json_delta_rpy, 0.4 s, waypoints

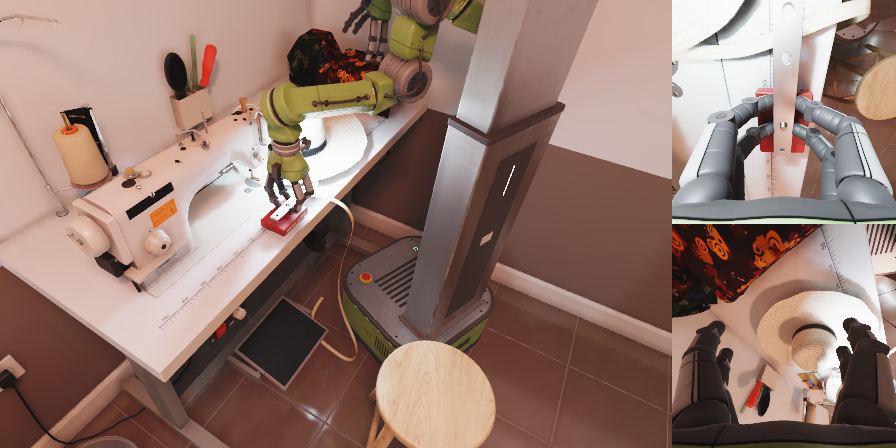R 371 32 1008, 27 21 -94, -96 18 -23, 126, tips 18 -74 147, 18 74 147, -18 74 147, -18 -74 147. L 100 452 798, 0 0 -100, -92 -40 0, 18, tips 19 17 146, 18 -17 146, -18 -17 146, -18 16 146. Base. Camera -578 838 1455, 58 -45 -68, -59 -81 3

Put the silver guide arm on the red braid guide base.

{"right": {"ring": {"ring_x": 0.0, "ring_y": 0.1, "ring_z": 0.0}}, "left": {"position": {"x": 0.0, "y": 0.0, "z": 0.2}, "grip": 0.05, "thumb": {"thumb_x": 0.0, "thumb_y": 1.1, "thumb_z": 0.1}, "index": {"index_x": 0.0, "index_y": -1.1, "index_z": 0.1}, "middle": {"middle_x": 0.0, "middle_y": -1.1, "middle_z": 0.1}, "ring": {"ring_x": 0.0, "ring_y": 1.2, "ring_z": 0.1}}, "base": {"forward": 0.2, "left": 0.0, "turn_left": 0.0}}
